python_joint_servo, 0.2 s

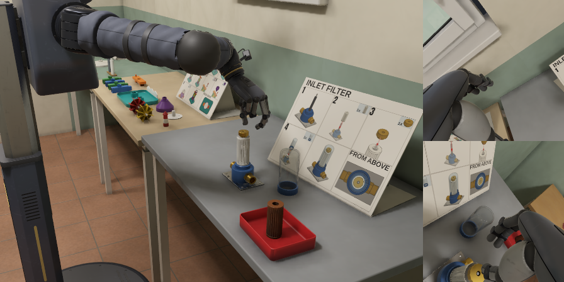R joints 82 63 -94 117 51 -102 122, 482 -364 191, 0 0 -100, 36 -93 0, 32, tips 12 23 124, 23 72 126, 6 69 125, -10 41 58, -22 42 52. L joints 126 -5 -81 54 -96 97 -121, 554 -92 595, 0 0 -100, -100 0 0, 96, tips 15 12 123, 21 -106 124, 4 -106 125, -13 -107 122, -28 -104 102. Torso joints 778. Camera -173 -1296 595, 45 81 -38, 87 -49 -1
right.servo_j([1.427, 1.103, -1.639, 2.037, 0.884, -1.780, 2.133])
right.gripper.move(0.032)
right.move_thumb(0.012, 0.023, 0.124)
right.move_index(0.023, 0.072, 0.126)
right.move_middle(0.006, 0.069, 0.125)
right.move_ring(-0.010, 0.041, 0.058)
right.move_little(-0.022, 0.042, 0.052)
left.servo_j([2.205, -0.090, -1.408, 0.947, -1.676, 1.696, -2.111])
left.gripper.move(0.096)
left.move_thumb(0.015, 0.012, 0.123)
left.move_index(0.021, -0.106, 0.124)
left.move_middle(0.004, -0.106, 0.125)
left.move_ring(-0.013, -0.107, 0.122)
left.move_little(-0.028, -0.104, 0.102)
torso.move(0.778)

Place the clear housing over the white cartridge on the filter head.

right.servo_j([1.429, 1.263, -1.658, 2.025, 0.782, -1.438, 1.695])
right.gripper.move(0.067)
right.move_thumb(0.014, 0.006, 0.124)
right.move_index(0.023, 0.088, 0.126)
right.move_middle(0.006, 0.088, 0.125)
right.move_ring(-0.010, 0.041, 0.064)
right.move_little(-0.021, 0.039, 0.056)
left.servo_j([2.204, -0.088, -1.409, 0.950, -1.676, 1.695, -2.110])
